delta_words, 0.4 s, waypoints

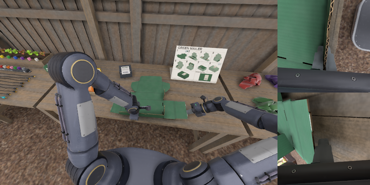R 327 670 364, -70 71 11, 70 71 -11, 0. L -11 665 346, 13 97 20, -12 21 -97, 2. Base. Head 8 50. Camera 701, 0 77 64, 100 0 0

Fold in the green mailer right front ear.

R left 29 up 66 away 4 L right 3 down 13 near 1 tipleft 4 close 2 B500500500 E500500
